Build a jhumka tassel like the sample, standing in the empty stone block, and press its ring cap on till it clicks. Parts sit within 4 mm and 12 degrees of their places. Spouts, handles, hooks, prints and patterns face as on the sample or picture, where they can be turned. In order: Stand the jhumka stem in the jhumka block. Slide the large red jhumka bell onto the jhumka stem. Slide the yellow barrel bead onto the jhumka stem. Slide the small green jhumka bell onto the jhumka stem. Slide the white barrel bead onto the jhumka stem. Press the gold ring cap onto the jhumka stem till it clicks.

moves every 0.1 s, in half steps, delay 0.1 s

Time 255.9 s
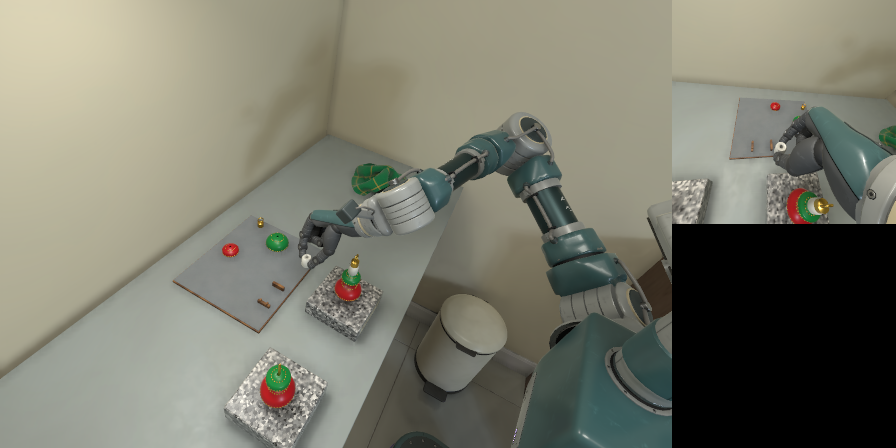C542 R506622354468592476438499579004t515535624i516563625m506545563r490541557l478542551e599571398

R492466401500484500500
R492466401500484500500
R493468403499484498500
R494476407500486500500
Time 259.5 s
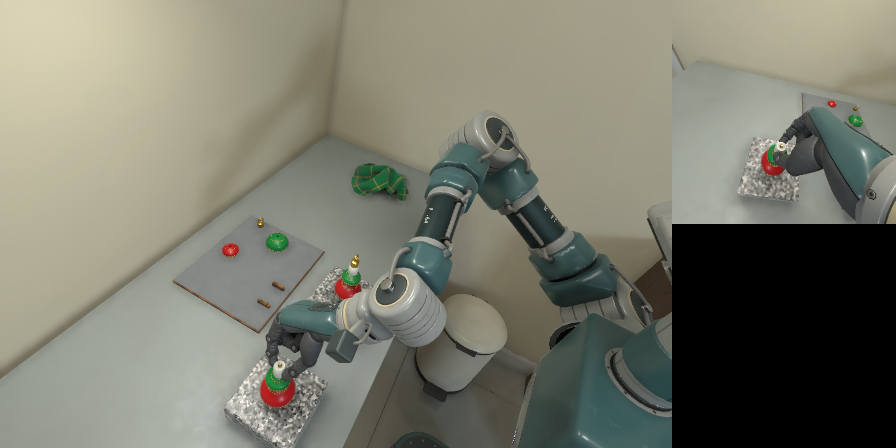C542 R500627307473592471425499566004t516535624i516563625m506545563r490543556l478542551e571565376

hold
hold
Rt500508498i501492498
Rt500503499i500497499
Rt500499500i500501500
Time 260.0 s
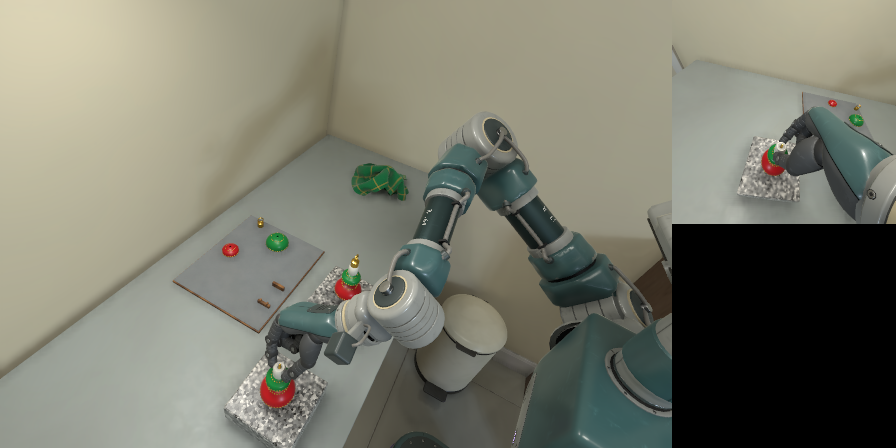C542 R500627307473592470425499566005t515535625i516563625m506545563r490543556l478542551e571566376

Rt500499500i500501500
Rt500498500i500502500
Rt500498500i500502500
Rt500493500i500506500m500499502r500499501l500499501
Rt500491500m500499505r500499502
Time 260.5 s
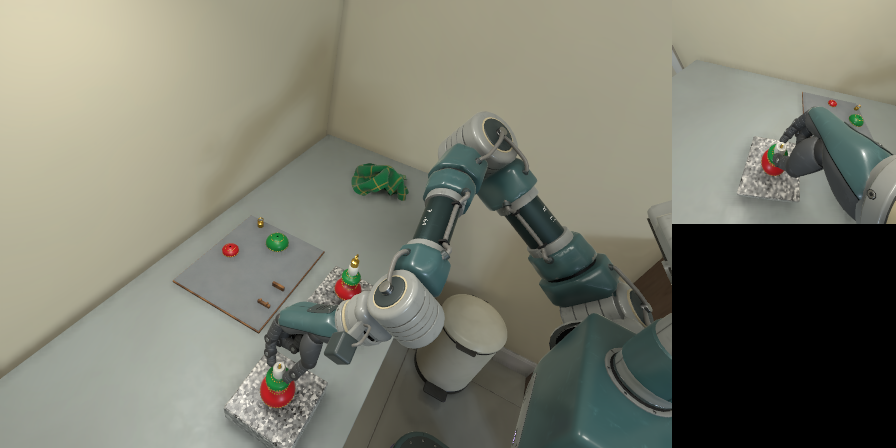C542 R500627307473592470425499566010t515531625i516567625m506545563r490543556l478542551e571566376

Rt500493500i500503500m500500506r500498506l501498505
Rm500500506r500499504l500499503
Rm500500506l500499503
Rm500500502r500498503l500499504
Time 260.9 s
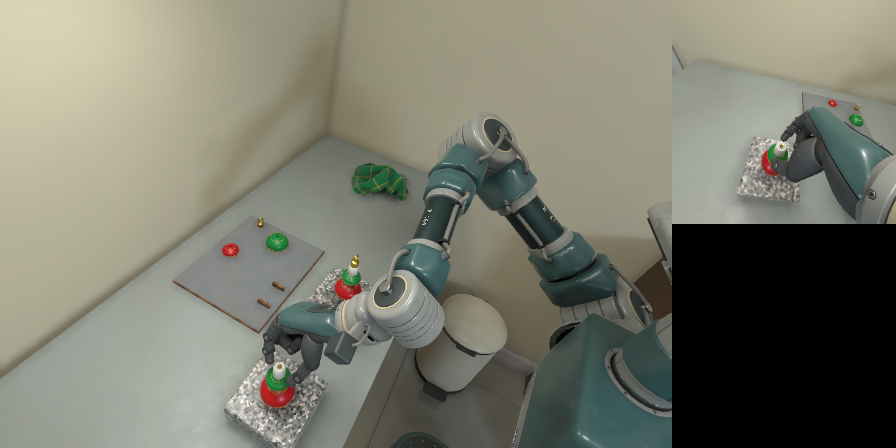C542 R500627307473592470425499566018t515524625i516571625m506544571r490541561l478540555e571566376

Rm500500502r500498503
Rm500500502r500499503l501500504
R502498499m500500502r500500502
R508492503
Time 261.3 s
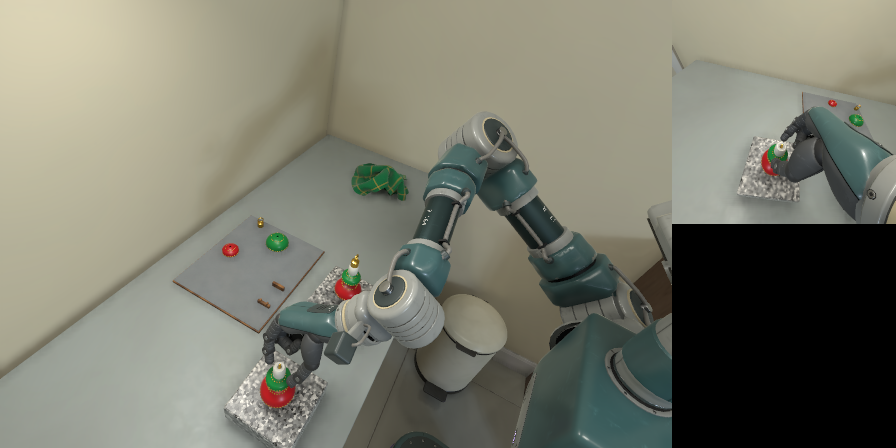C542 R500627308473592470425499566018t515524625i516571625m506544573r490539564l479539559e571566376

R515484513m500499501r500501502
R525472526
R531464541
R523472564500504500500
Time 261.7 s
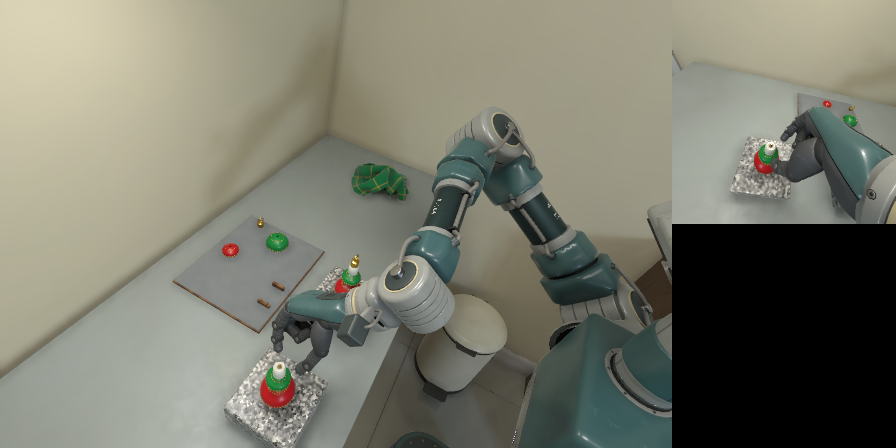C542 R504622313473592471425499566018t515524625i516570625m507543574r490540566l479539560e578564381

R507486586500508500500e557508551
R491502600500510500500e553518551
R481512602498512501500e547526547
R476518604498512501500e540532542
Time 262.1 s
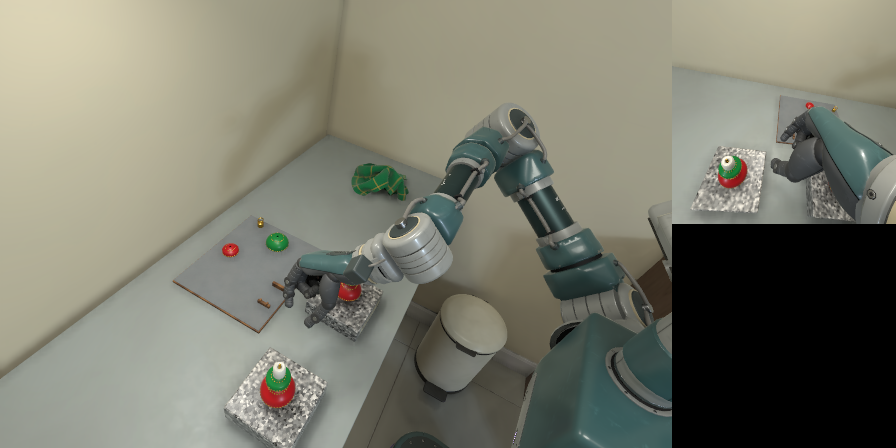C542 R503621334471591471429500571018t515524625i516570625m507543574r490540566l479539560e589567392

R476518604501512502500
R477516604501514502500
R477516604501514502500
R476516606501512502500e527526523
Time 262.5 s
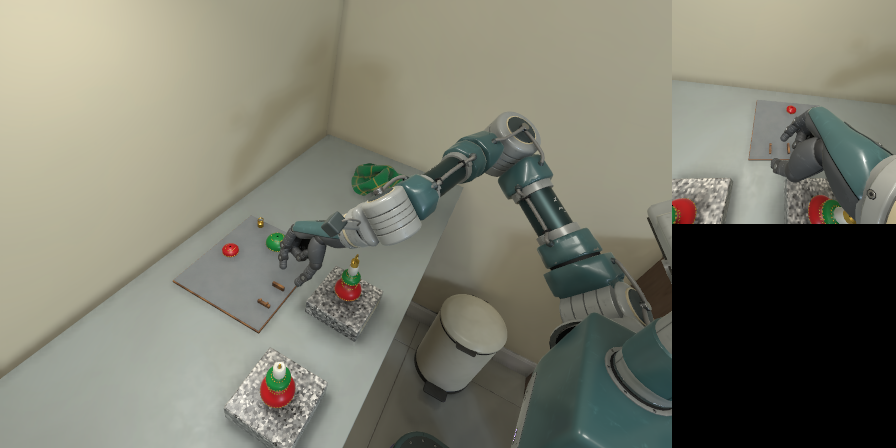C542 R498625356467591474436499577018t515524625i516570625m507543574r490540566l479539560e596574399

R476518606500512500500e523522518
R477516604498514501500e518524516
R477516602499514503500e513526514
R477516604501514502500e509522511
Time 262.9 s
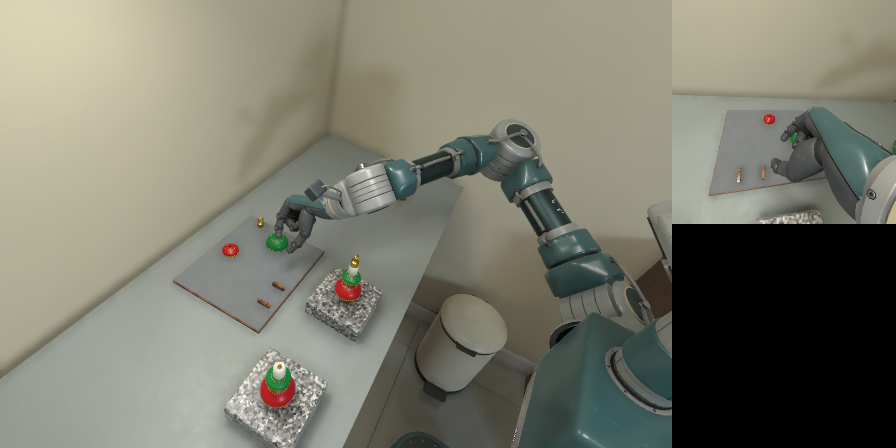C542 R493629380465590476444500583018t515524625i516570625m507543574r490540566l479539560e601579403

R477516604501512502500
R477514604501512502500
R477516604499514503500
R477516602499514503500
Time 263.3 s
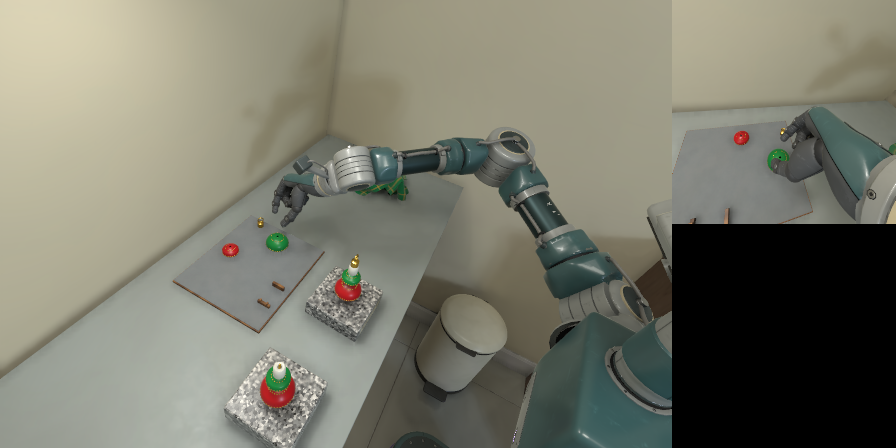C542 R488633403462590479452500588018t515524625i516570625m507543574r490540566l479539560e601584405

R476520595501512502500e480520498
R474532570501510502500
R473542542
R479538516500504500500
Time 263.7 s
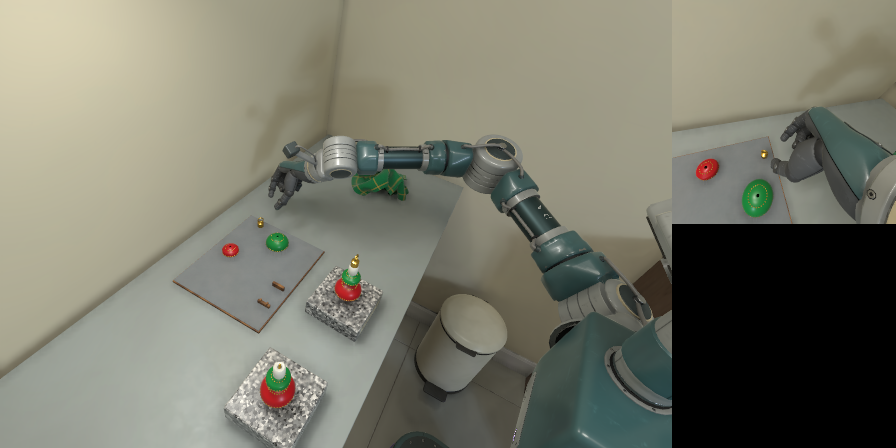C542 R482640419460590481457500590018t515524625i516570625m507543574r490540566l479539560e596589404

R487524499
R494512492
R498506494
hold
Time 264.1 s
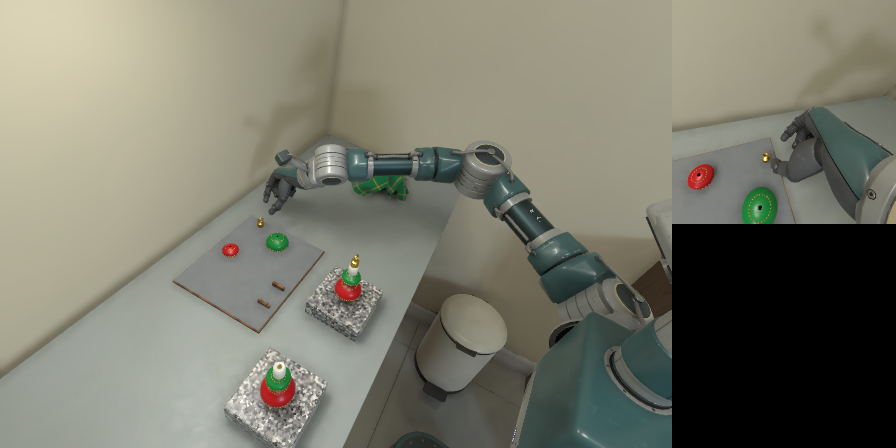C542 R480643419460590481458500591018t515524625i516570625m507543574r490540566l479539560e593591403

hold
hold
R498504494t500504500i499495500
R494512492
R487522486t500501500i500498500
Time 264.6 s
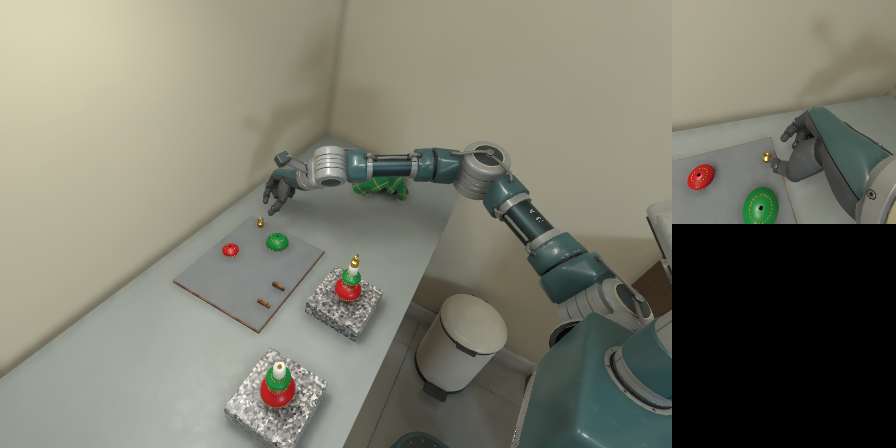C542 R479645418460590481459500591014t515527625i515567625m507543574r490540566l479539560e592592403

R482528484t501506499i501496499m500500499r500500499l500500499
R483528486t500501500i500499500m500501500r499500500l500499500
R489526490r499500500
R495518493m500500501r500500501e489508496
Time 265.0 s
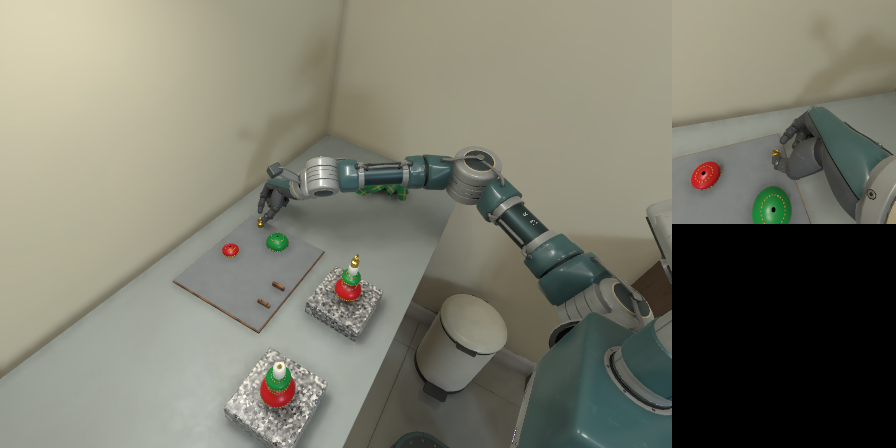C542 R476651416460590481458500591011t515529624i515566625m507544574r490540566l478539560e589595402

R498514494e494502496
Rl500501500
hold
hold
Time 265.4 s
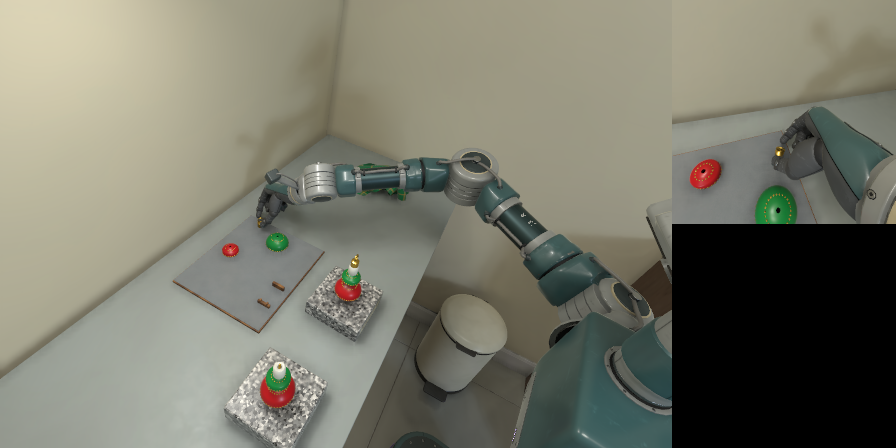C542 R475653416460590481458500591011t515528625i515566625m507543574r490540567l478539560e588595401

Rt500506500i501495500
hold
Ri501494500
Rt500505500i500495500
Rt500505500i500495500
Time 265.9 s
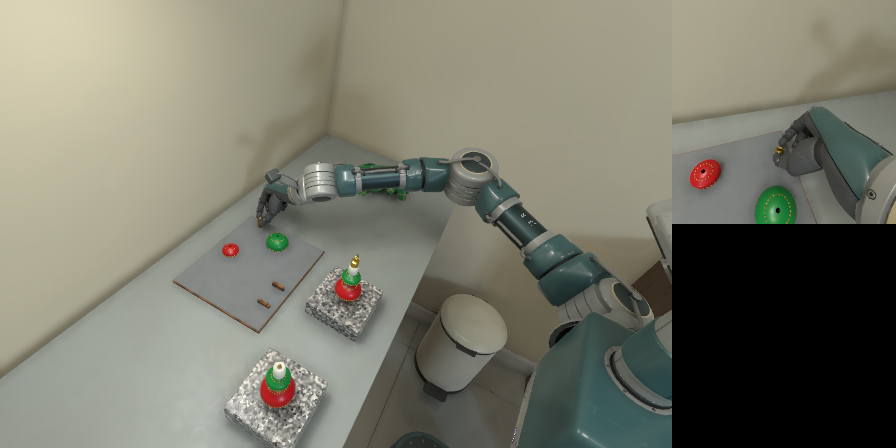C542 R475653416460590481458500591002t515535625i516560626m507543574r490540567l478539560e588595401

Rt500505500i500495500
Rt500505500i501494500
Rt500505500i501494500
R501494497t500504499i501496499r500500499
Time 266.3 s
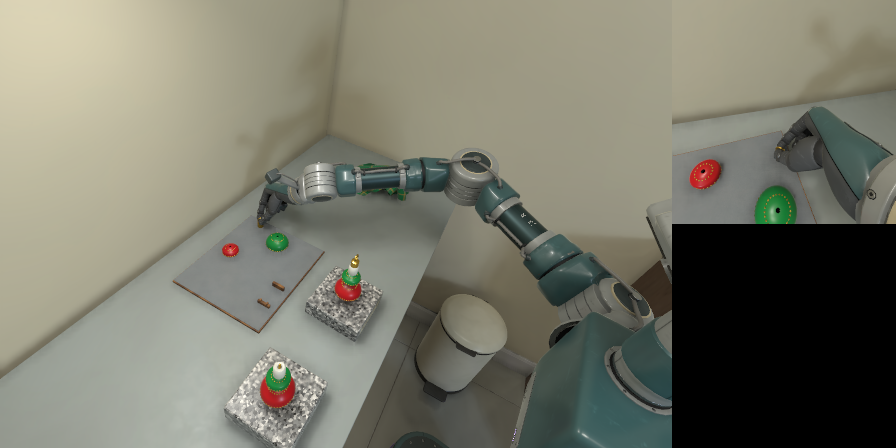C542 R475653416460590481458500591000t515540625i516554626m507543574r490540567l478539560e588595401

R500482496t500507497i501493497m500500497r500500497l501500498
R501462493
R503442488t501511497i501495498m500500497r500500497l501500497
R507428475502498499500t501511498m500500497r500500497
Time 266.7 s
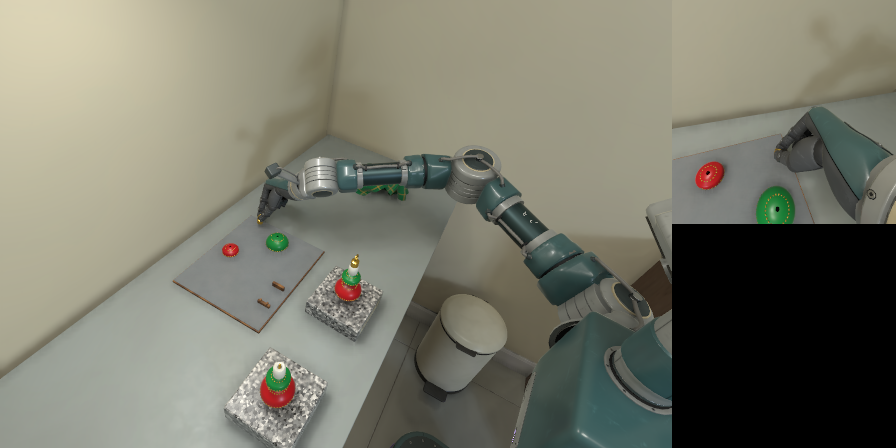C542 R476646415459589481459500591000t515538625i517550625m507543572r490540564l479539558e589592401

R511422456502494499500m500500497r500500497l500500498e512460497
R517428434500490500500t502509497i500497499m500500497r500500497l500500498e519458498
R522444414500488500500i500498499m500500498r500501498e520466500
R525460402500486500500l500501499e518476501
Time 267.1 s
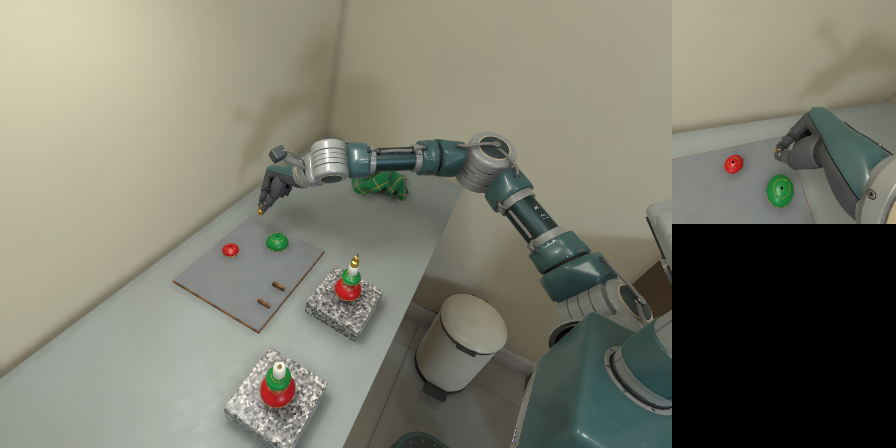C542 R479631402461590479453500588000t514539625i517550625m507543568r490540560l479540555e593584401

R527466397500484500500t503509498e514476498
R528470394500482500500e509476496
R527470392499484498500e504476494
R525472393499484498500t502510497e500476491
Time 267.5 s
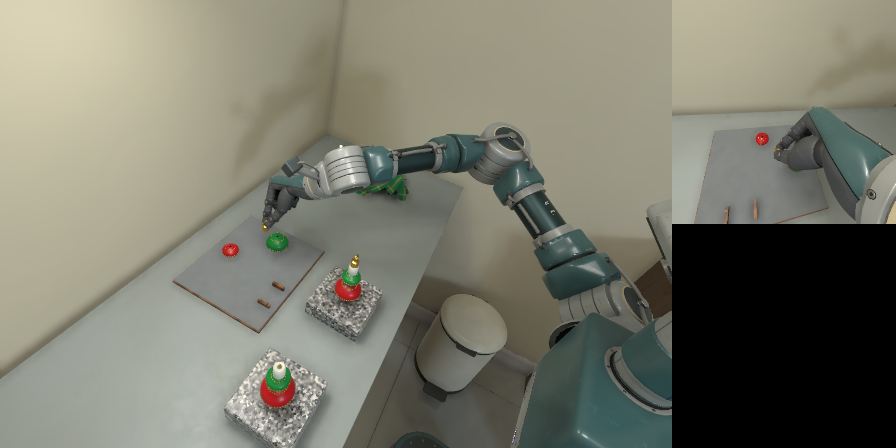C542 R485625380463590475443500582000t515539626i517551625m507543568r490541560l478540555e595578400

R525470393500484500500t502509497e497476488
R526472395500482500500e494478487
R526470395500482500500e492476486
R528470394499484498500e488474481
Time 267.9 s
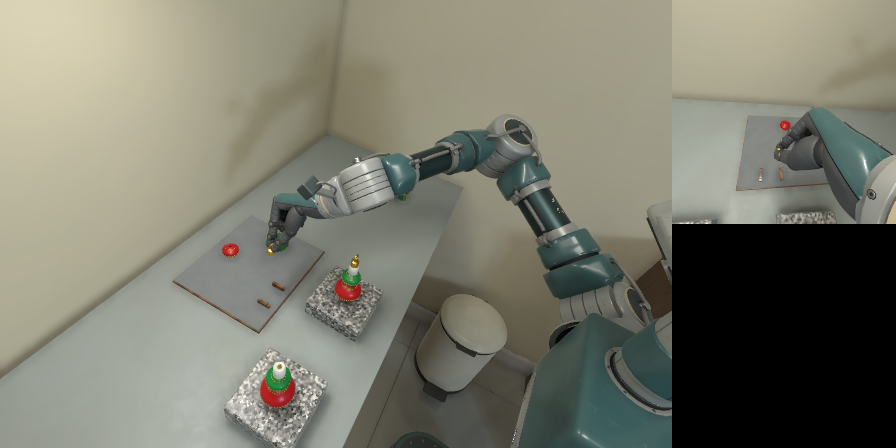C542 R490619358466590471434499575000t515539625i517551625m507543568r490541560l478540555e594573397

R528472394499484498500e484474479
R525472393500484500500e481474476
R526472395500484500500e477472473
R527474397500484500500e476472471
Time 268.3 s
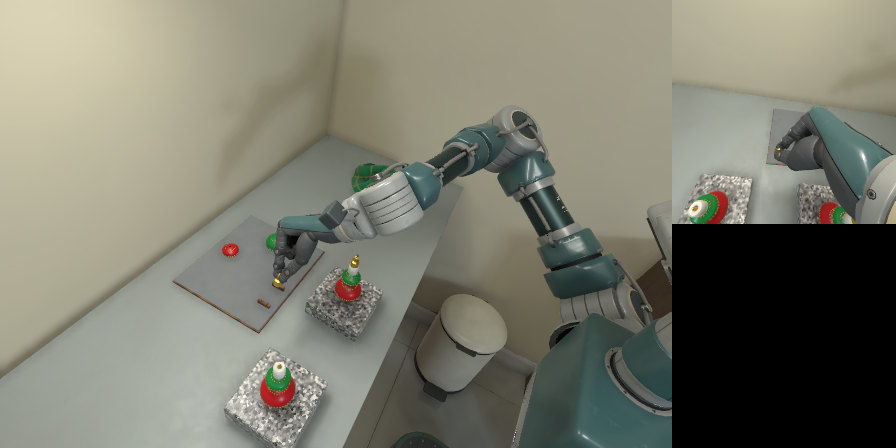C542 R496613336470590468426499567000t515539625i517551625m507543568r490541560l478540555e590566392

R526480399498486501500e476476469
R523496412500488500500e474484470
R518512427499492498500e473490473
R514520446
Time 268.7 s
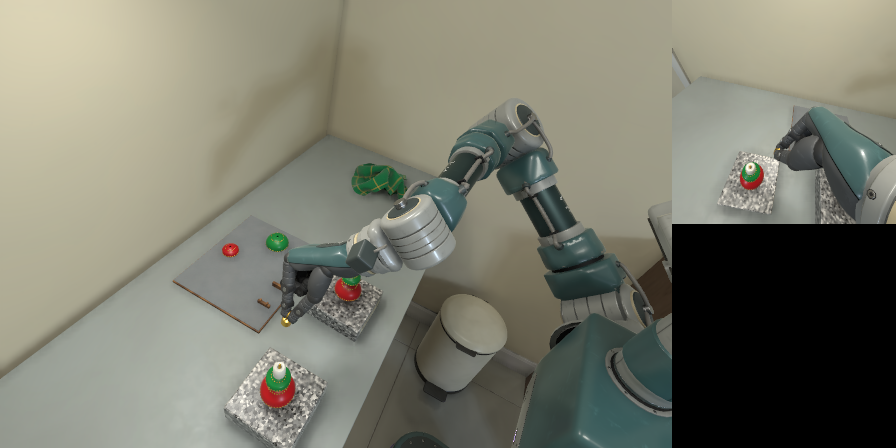C542 R501612317473590465420500560000t515539625i517551625m507543568r490541560l478540555e584562385

R509518466
R505512481
R502506490
hold
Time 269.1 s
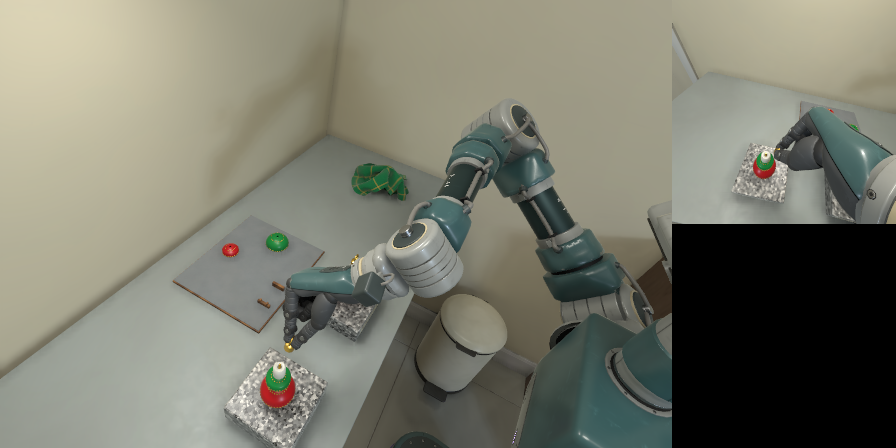C542 R502614313474590464420500560000t515539625i517551625m507543568r490541560l478540555e582562383

hold
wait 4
R497502493499500498500
R493502488499500494500
R487504486500500489500
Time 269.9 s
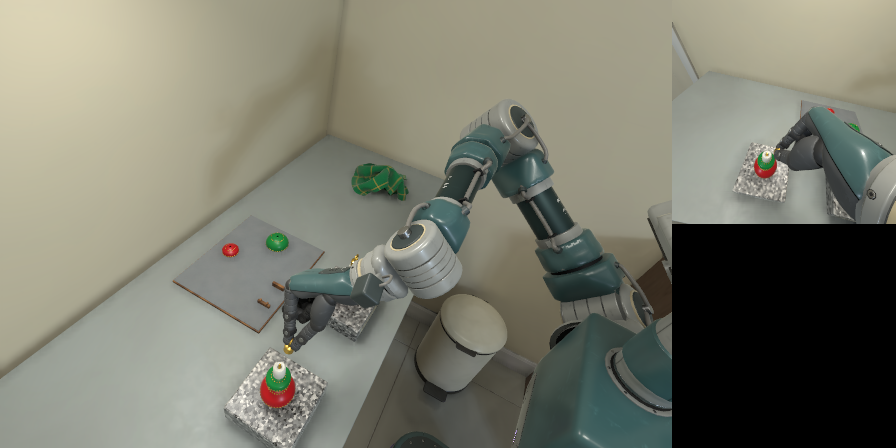C542 R502615312475590464420502560000t515539625i517551625m507543568r490541560l478540555e580562382

R487506484498500486500
R486510482498500486500
R487510484499500487500
R493512488
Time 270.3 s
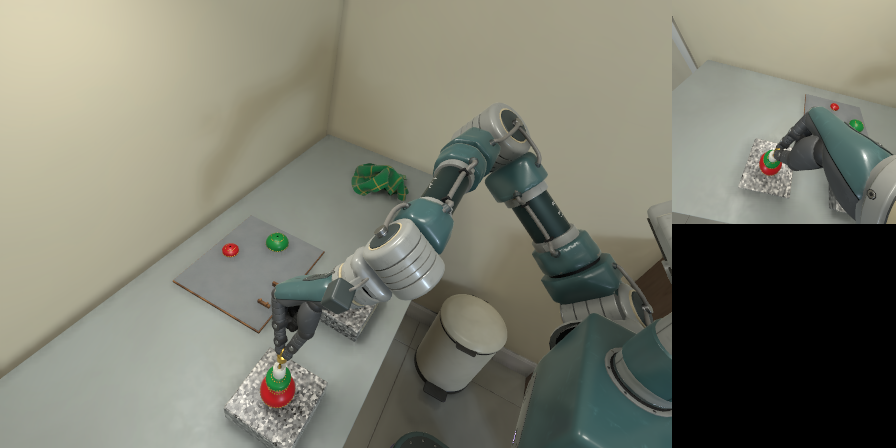C542 R499617309485592463421511560000t515539625i517551625m507543568r490541560l478540555e575563378

R498512494499500498500
R501512497
R502510499
R501506497
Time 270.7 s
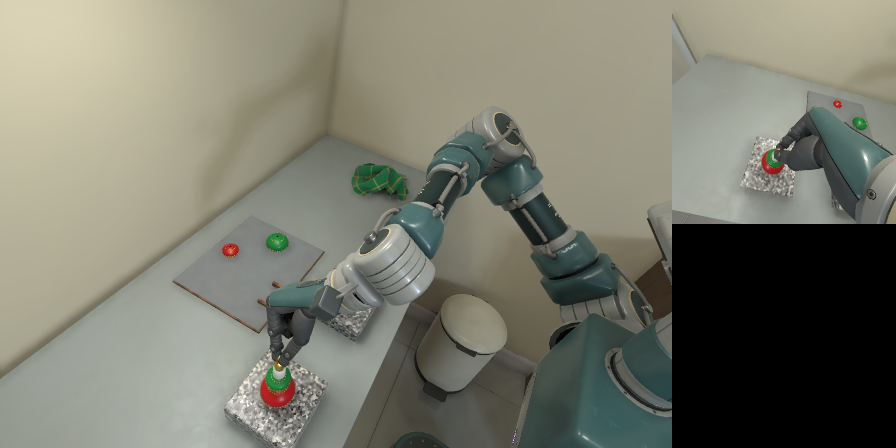C542 R499619308486592463421512560000t515539625i517551625m507543568r490541560l478540555e574564378

hold
hold
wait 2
R501504497
R501508497
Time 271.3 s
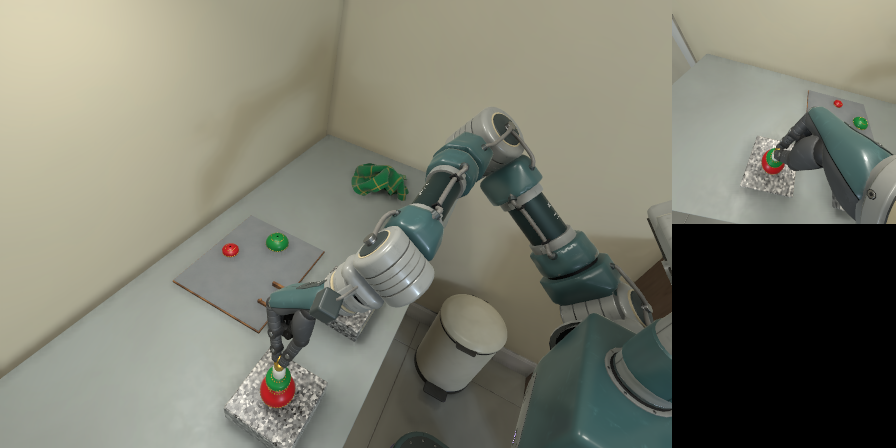C542 R499620308485592463421512560000t515539625i517551625m507543568r490541560l478540555e574564378

R501512497
R501516497
R501520497
R501522497t502510497
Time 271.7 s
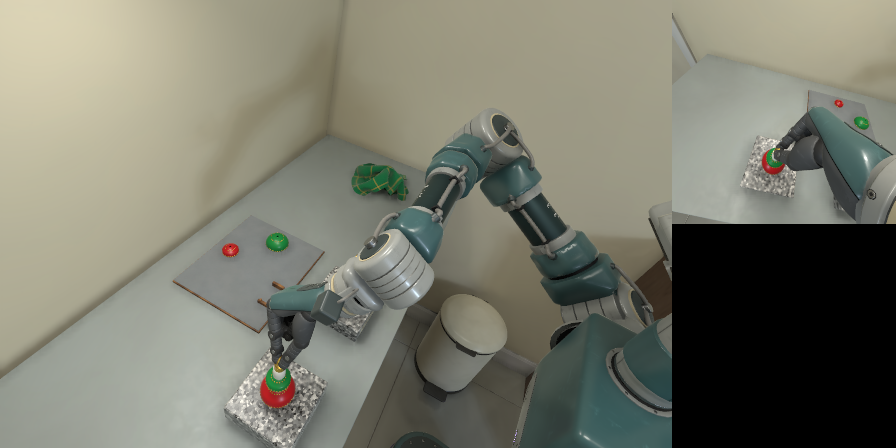C542 R499620308484591462421511560000t515538625i517550625m507543568r490541560l478540555e574565379

R501526497t502511497
R501530497t500511497i500495499m500501499r500501499l500500499e495506498
Rt500512496m500501498r500501498l500500498
hold
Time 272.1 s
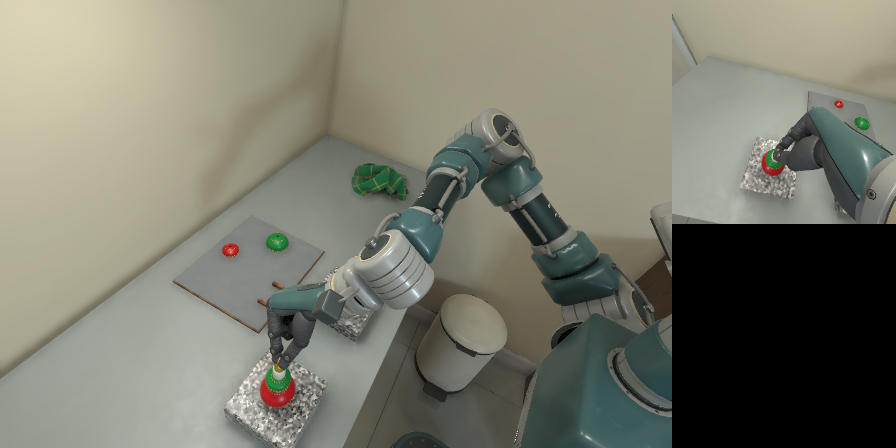C542 R498620309483591462421510560000t515537626i517549625m507544567r490542559l478541554e574565379

Ri501495498m500500498
R504532494l500501499
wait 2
R504524494
R504518494
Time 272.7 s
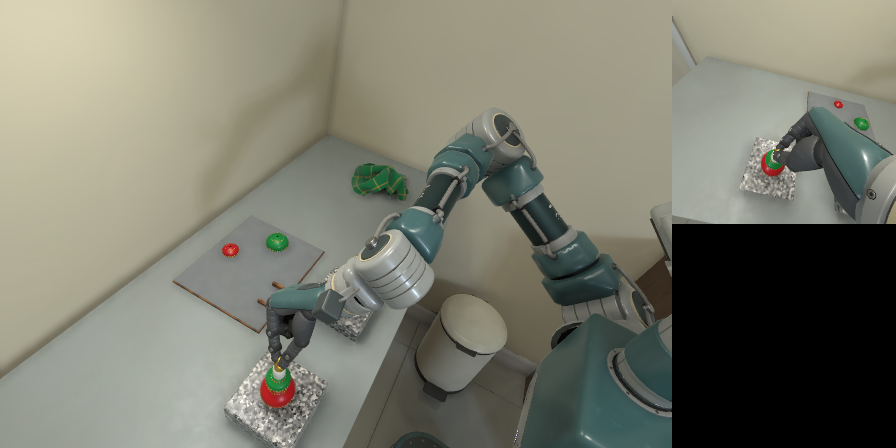C542 R498620309484591462421510560000t515537625i517549625m507544565r490542558l478541552e574565379

R501508493
R504500494
R504494494
R503490497
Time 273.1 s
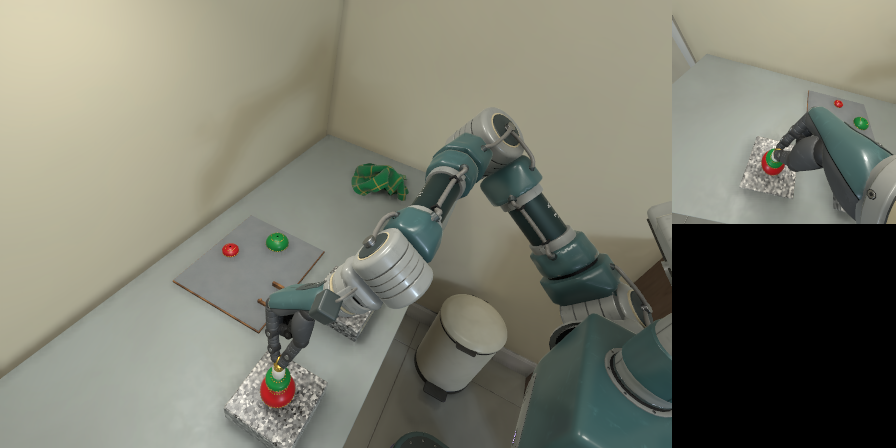C542 R498620308485592463421512560000t514540625i517551626m507544565r490542558l478541552e574564378

R501490497t502508498i501495498
R501494497t502507499m500500501r500500501l501499501
Rm500500502l501499502
R501498497t502506498r500500502
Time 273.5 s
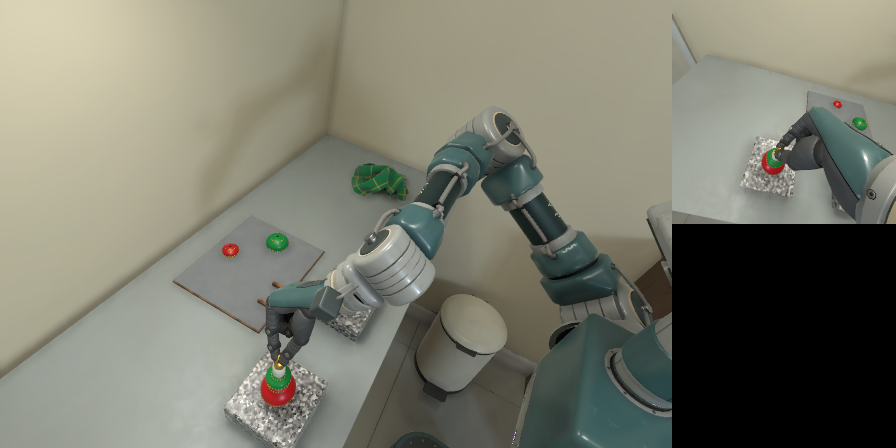C542 R499619308485592463421512560000t514540625i517552626m507544566r490542559l479541553e575564378

Rm500500502
hold
hold
hold
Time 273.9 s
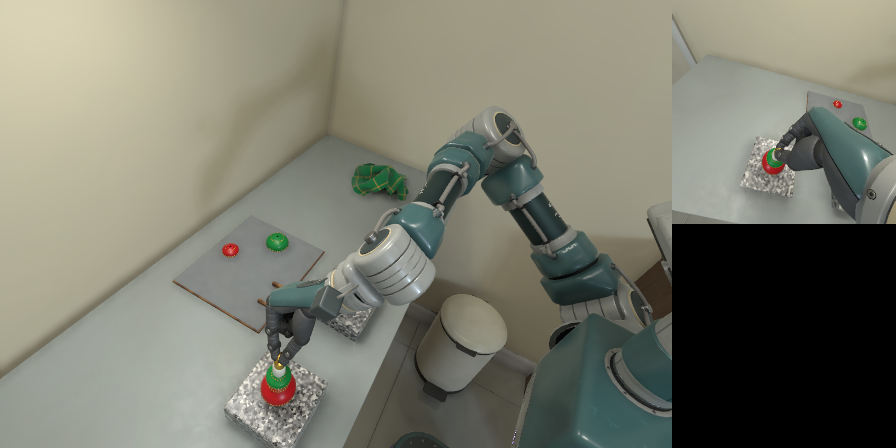C542 R499619308485592463421512560000t514540625i517552625m507544568r490542560l479540554e575564378

hold
hold
hold
hold
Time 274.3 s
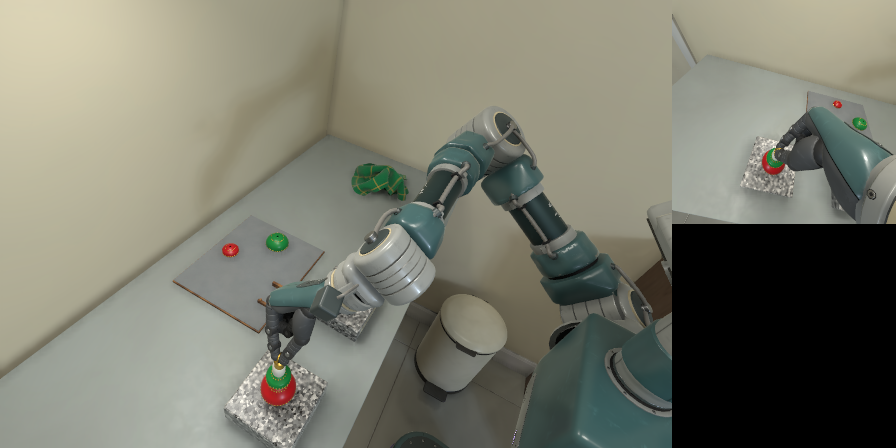C542 R499619308485592463421512560000t514540625i517552625m507544568r490542560l479540554e575564378

hold
hold
Rt503506499i500495499
hold
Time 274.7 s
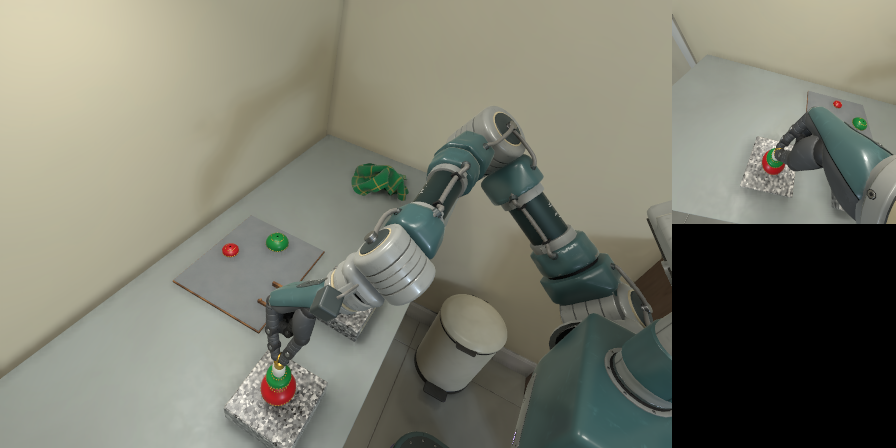C542 R499619308485592463421512560000t514540625i517552626m507544568r490542560l479540554e575564378

hold
hold
R501500497
R501502497
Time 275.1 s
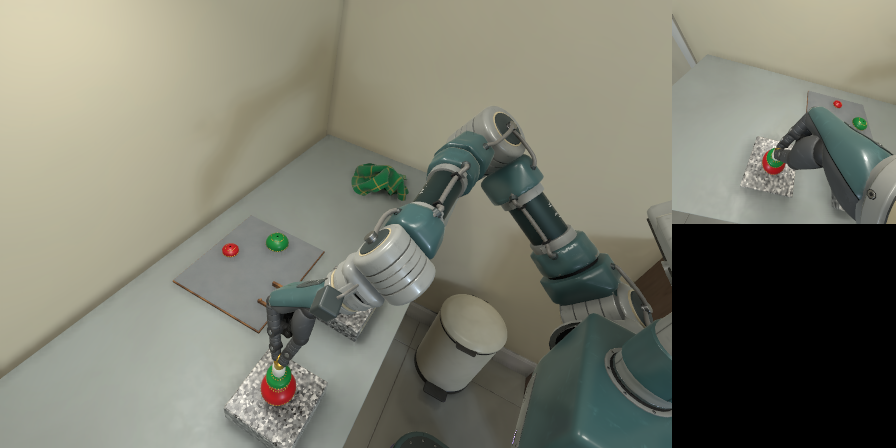C542 R499619308485592463421512560000t515539625i517551626m507544568r490542560l479540554e575564378

R502506495
R502508495
R502508495
hold
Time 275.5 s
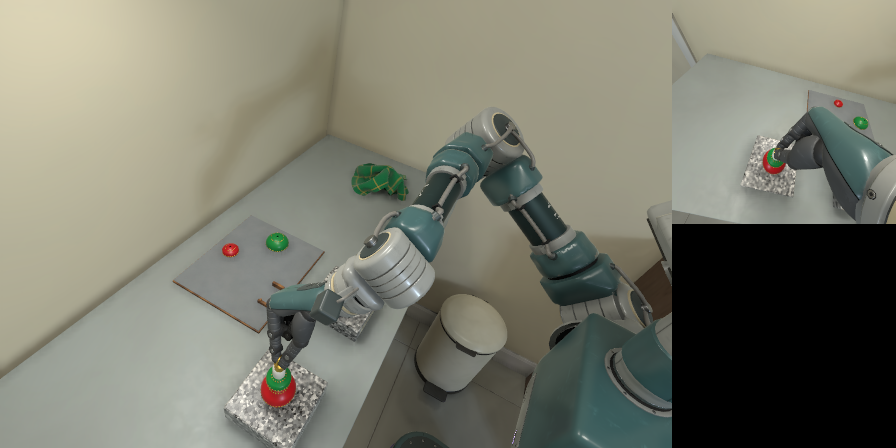C542 R499620308485592463421512560000t515539625i517551626m507544568r490542560l479540554e574564378

R501502497
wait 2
Rt501504499i500498499
Rt500501500i500501500
Rt500499500
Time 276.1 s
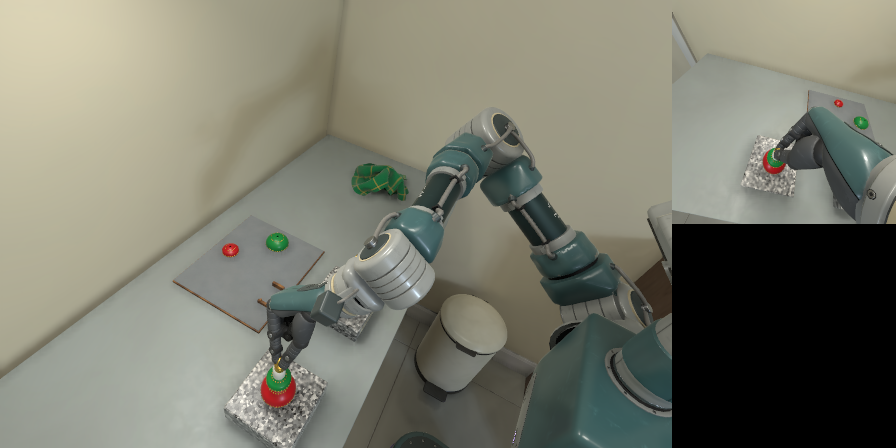C542 R499620308485592463421512560000t515539626i517552626m507544568r490542560l479540554e574564378

Rt500498500i500502500
Rt500498499
Rt500497500i499504501
Rt500493499i498511500m500500502r500500502l500500502
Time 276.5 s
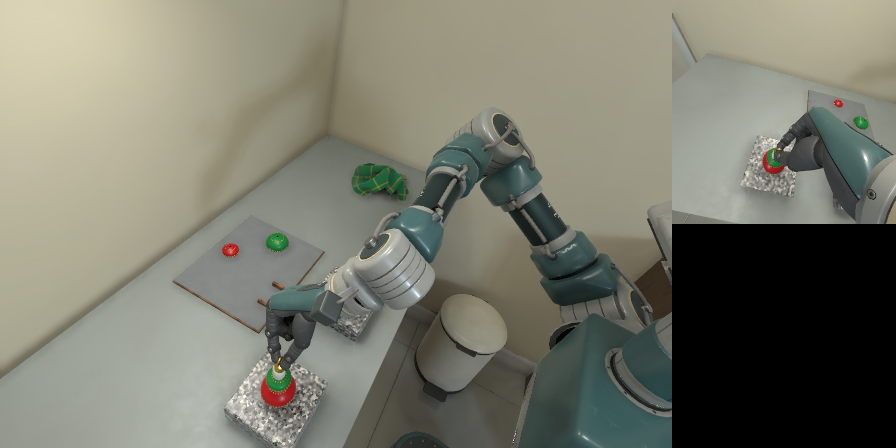C542 R499620308485592463421512560000t514536625i517553625m507544568r490542560l479540554e574564378

Rt501489499i498518499m500499504r500498503l500498503
Rt501486499i499517499m500500502r500498503
Rt500485500i499516500m500500502r500498503l500499503
Rm500500502r500500502
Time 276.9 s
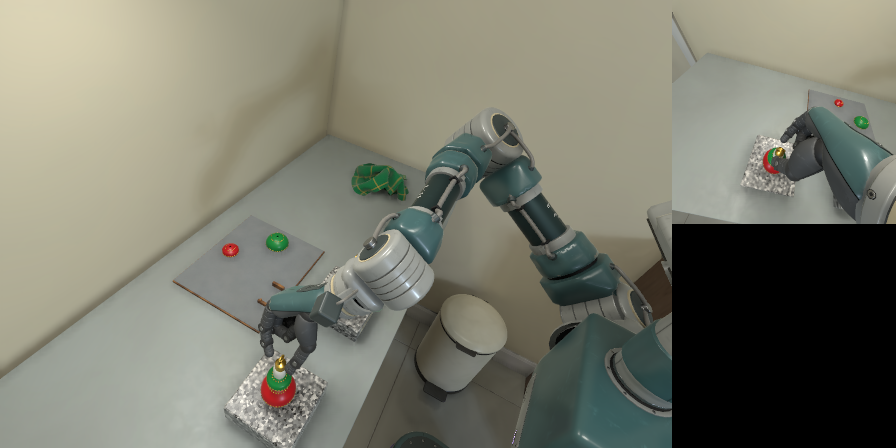C542 R499620308485592463421512560020t515523625i515572625m507544571r491540563l479539557e574565378

Rt500494500i500505500r500500502
Rm500500503l500500501
hold
hold
Rr500500501
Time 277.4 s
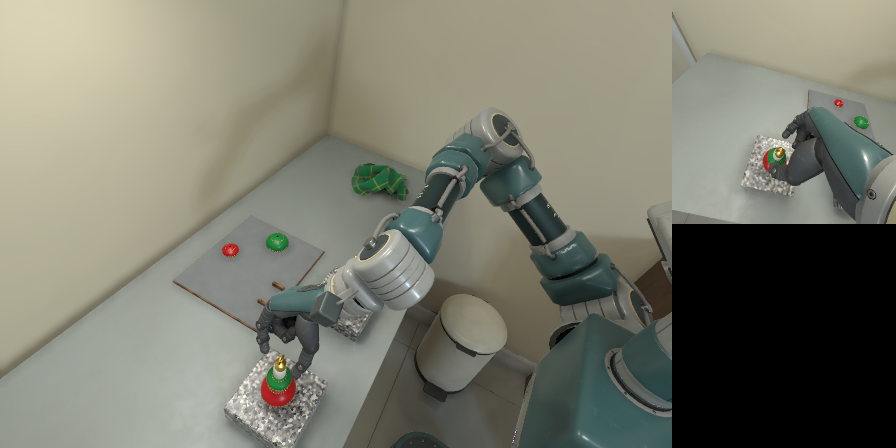C542 R499620308485592463421512560029t515517625i515577625m507544574r491540566l478539559e574565378

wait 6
R503496501
R506488508
R509474520
R514460531e533486521
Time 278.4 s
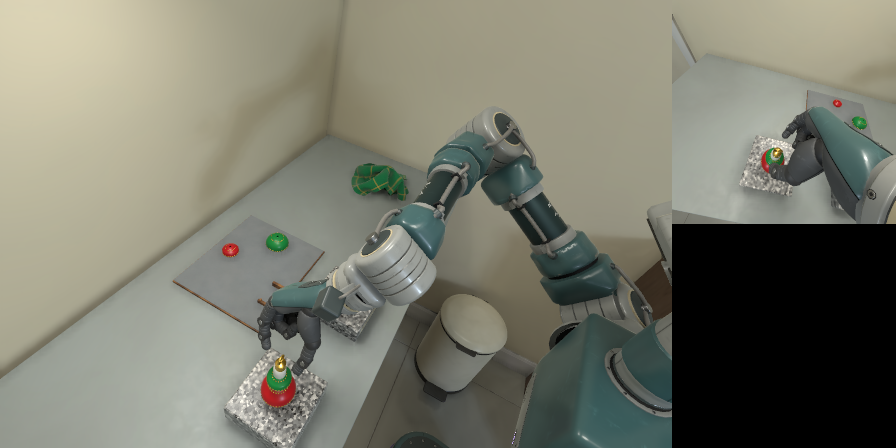C542 R500618310485592463421512560029t515517625i515577625m507544574r491540566l478539559e576564380

R517452539
R518448540
R515456535
R510470524
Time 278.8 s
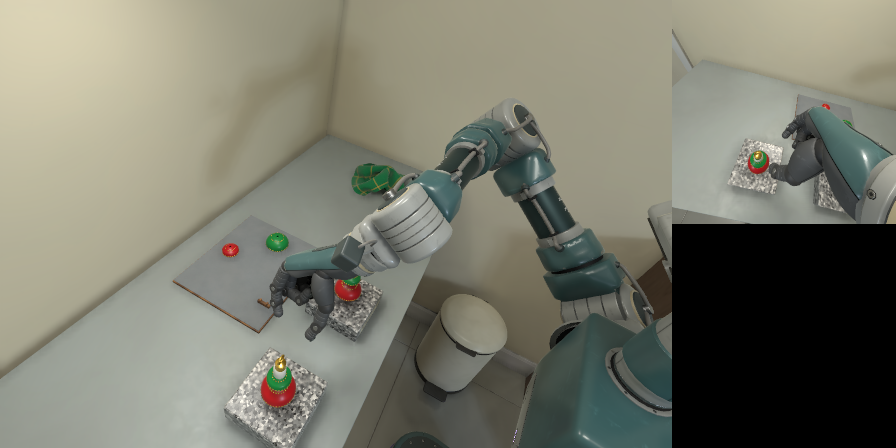C542 R503608319485591462421512560029t515517625i515577625m507544574r491540566l478539559e584561385

R505484511
R502492504
hold
hold
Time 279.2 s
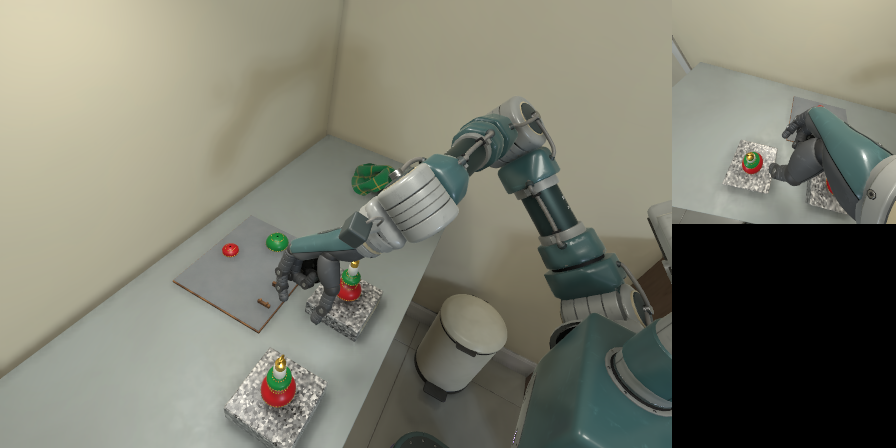C542 R504605321485592462421512560029t515517625i515577625m507544574r491540566l478539559e586561386

hold
hold
hold
hold
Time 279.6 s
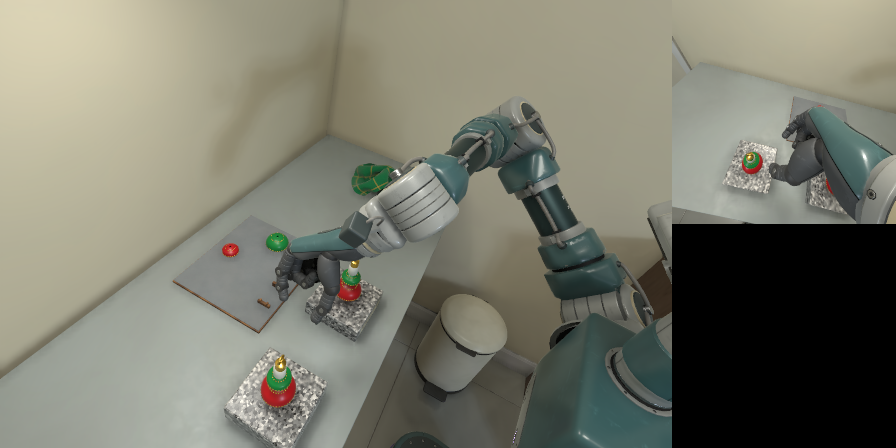C542 R504605321485592462421512560029t515517625i515577625m507544574r491540566l478539559e586561386

hold
hold
hold
hold
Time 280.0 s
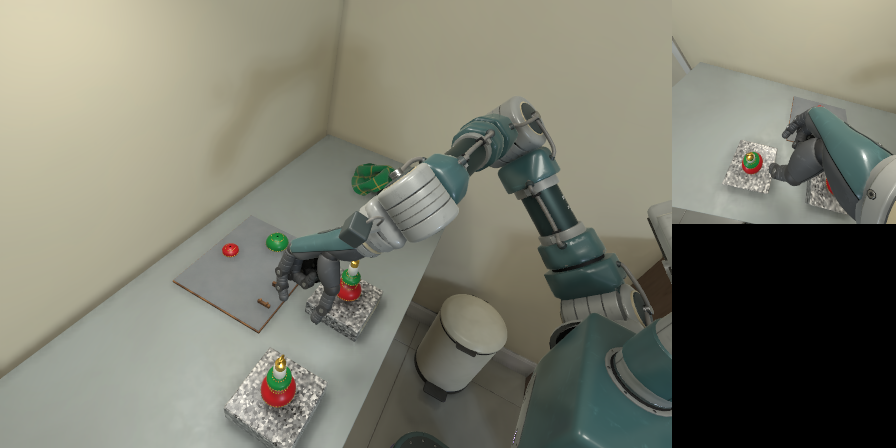C542 R504605321485592462421512560029t515517625i515577625m507544574r491540566l478539559e586561386

done
